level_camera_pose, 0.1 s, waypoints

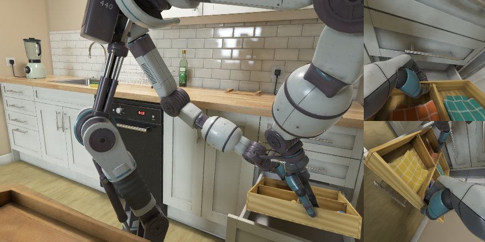R 402 434 623, 25 76 -60, 51 42 75, 1, tips 20 48 152, 27 69 155, 6 70 154. L 523 550 978, 60 70 -40, -39 -18 -90, 0, tips 22 -48 153, 30 -69 154, 6 -69 154. Base. Camera 1128, 1 25 97, 100 -3 0
R601608406525576440551542575001t500500500i500500500m500500500 L631638494560570460461482410000t500500500i500500500m500500500 B500500500

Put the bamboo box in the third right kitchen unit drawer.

R601611407526577442551540576000t502527488i502476490m500493497 L631641496561570462461484409000t504475489i500516492m500505497
